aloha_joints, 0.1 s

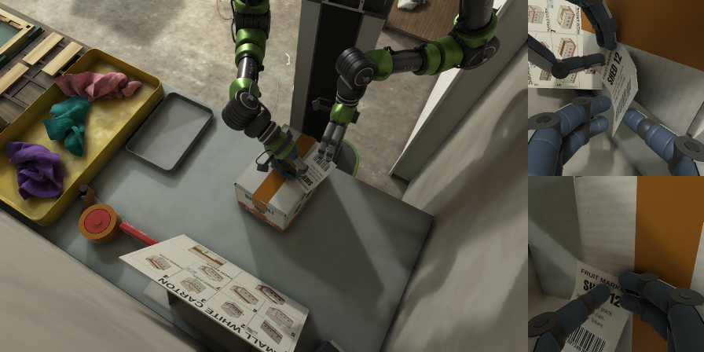R joints -17 -11 114 -122 71 -66, 402 25 167, 8 41 -91, -17 -89 -42, 8, tips 0 -14 145, 12 11 145, -12 10 145. L joints -49 -33 136 -12 -95 41, 329 91 194, 81 -4 -58, -58 11 -81, 11, tips 0 15 145, 12 -13 146, -12 -14 146. Torso joints 755. Base. Camera 838 112 1062, -40 -16 -90, -36 93 -1
[-0.863, -0.579, 2.376, -0.217, -1.659, 0.720, 0.09, 0.000, 0.015, 0.145, 0.012, -0.013, 0.146, -0.012, -0.014, 0.146, -0.301, -0.198, 1.991, -2.137, 1.241, -1.145, 0.06, 0.000, -0.014, 0.145, 0.012, 0.011, 0.145, -0.012, 0.010, 0.145, 0.755, 0.000, 0.000, 0.000]

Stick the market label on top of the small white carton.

[-0.861, -0.579, 2.377, -0.216, -1.660, 0.717, 0.09, 0.000, 0.015, 0.146, 0.012, -0.013, 0.146, -0.012, -0.014, 0.146, -0.304, -0.197, 1.978, -2.131, 1.233, -1.153, 0.10, 0.000, -0.014, 0.146, 0.012, 0.015, 0.147, -0.012, 0.017, 0.148, 0.754, 0.000, 0.000, 0.000]
